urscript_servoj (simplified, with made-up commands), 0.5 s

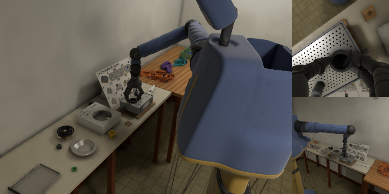R joints 77 90 -104 110 -64 -10 78, 470 -679 104, 1 -1 -100, 86 51 0, 48, tips 0 -36 176, 15 35 178, -15 35 178. Torso joints 927. Base. Camera 266 954 1108, 6 -86 -51, -99 -11 8
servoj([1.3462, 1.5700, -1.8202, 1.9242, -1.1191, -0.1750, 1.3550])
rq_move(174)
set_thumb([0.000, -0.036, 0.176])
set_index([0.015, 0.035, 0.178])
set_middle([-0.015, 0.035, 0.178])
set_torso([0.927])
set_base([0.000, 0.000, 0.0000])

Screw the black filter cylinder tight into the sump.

servoj([1.2981, 1.5696, -1.7735, 1.9302, -1.1223, -0.1786, 2.2242])
rq_move(199)
set_thumb([0.000, -0.018, 0.172])
set_index([0.015, 0.022, 0.175])
set_middle([-0.015, 0.021, 0.174])
set_base([0.000, 0.000, 0.0004])
